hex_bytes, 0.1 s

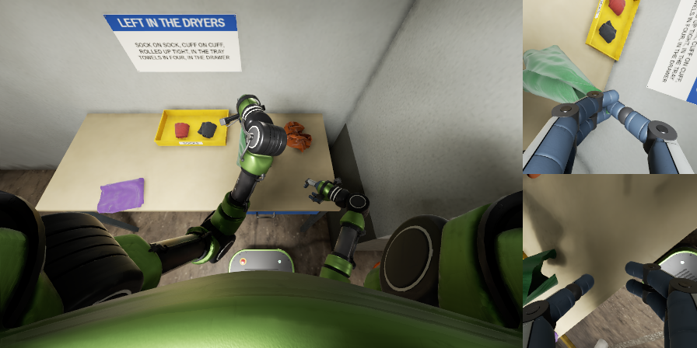R 219 804 322, -33 88 35, 60 48 -64, 36, tips 0 -27 145, 12 26 147, -12 26 147. L -62 471 462, -24 73 64, -26 -68 68, 0, tips 0 4 145, 12 1 146, -12 -5 148. Base. Head 0 63. Camera 1784, 0 89 45, 100 0 0

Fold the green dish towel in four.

800800800800800800B8080080080080080080080080080085C8348287F48097F2FFF800800800800800800800800800800800800800800
